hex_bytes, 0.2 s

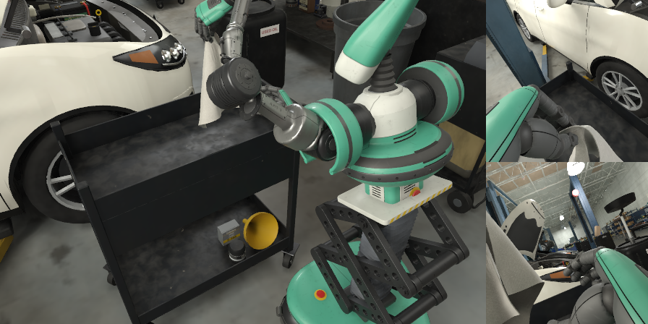R 29 672 1168, -95 21 22, 9 -50 86, 64, tips 15 7 124, 21 86 126, 4 87 125, -12 87 122, -27 89 109. L -114 416 1131, -9 91 40, 97 -1 23, 0, tips 15 -40 125, 21 -52 126, 4 -53 126, -13 -47 122, -28 -49 109. Camera 1630, -2 63 78, 100 3 0

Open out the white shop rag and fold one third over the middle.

7FE7EB8087EA82F80854080080080080080080080080080080080080080080080084C8178278127D87CFFED800800800800800800800800800800800800800800800
